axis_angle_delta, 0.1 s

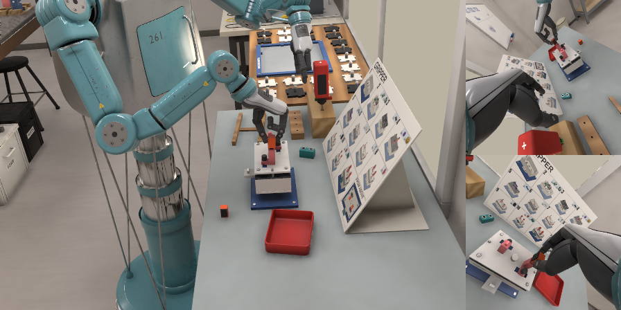R 455 -57 976, -2 -1 -100, 89 45 -2, 5, tips 15 32 124, 17 58 126, 7 45 63. L 393 242 1018, 0 0 -100, -64 77 0, 37, tips 15 -11 124, 15 -82 126, 6 -44 75. Base. Camera 1004 -1034 1599, -49 71 -51, 85 52 -9

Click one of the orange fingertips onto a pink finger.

right position: 0.0 0.0 -0.3; rotation: 0.00 0.97 0.23 0.1; gripper: 0.0; thumb: 0.3 2.5 -1.0; index: 0.3 -2.5 -1.1; middle: 0.0 0.0 0.0
left position: 0.0 0.0 0.0; gripper: 3.7; thumb: 0.0 0.0 0.0; index: 0.0 0.0 0.0; middle: 0.0 0.0 0.0
base: 0.0 0.0 0.0
